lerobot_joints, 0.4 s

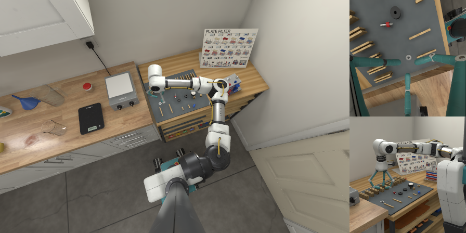R joints 86 36 -79 110 87 -98 -52, 564 -100 86, 0 0 -100, -57 82 0, 38, tips 0 -25 167, 22 13 168, -22 13 168. Torso joints 335. Base. Camera 72 -26 974, 33 -13 -93, -36 -93 0
{"j1.pos": 86.1, "j2.pos": 36.1, "j3.pos": -79.4, "j4.pos": 109.6, "j5.pos": 87.1, "j6.pos": -98.3, "j7.pos": -52.2, "grip.pos": 22, "thumb_x.pos": 0.0, "thumb_y.pos": -25.4, "thumb_z.pos": 167.3, "index_x.pos": 22.1, "index_y.pos": 12.6, "index_z.pos": 167.6, "middle_x.pos": -22.0, "middle_y.pos": 12.7, "middle_z.pos": 167.6, "t1.pos": 334.7, "forward.pos": 0.0, "left.pos": 0.0, "turn_left.pos": 0.0}

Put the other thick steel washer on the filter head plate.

{"j1.pos": 85.5, "j2.pos": 35.0, "j3.pos": -79.7, "j4.pos": 109.3, "j5.pos": 86.3, "j6.pos": -97.5, "j7.pos": -52.9, "grip.pos": 22, "thumb_x.pos": 0.0, "thumb_y.pos": -24.7, "thumb_z.pos": 166.6, "index_x.pos": 22.2, "index_y.pos": 12.7, "index_z.pos": 167.5, "middle_x.pos": -22.5, "middle_y.pos": 12.4, "middle_z.pos": 167.5, "t1.pos": 334.8, "forward.pos": 0.0, "left.pos": 0.0, "turn_left.pos": 0.0}
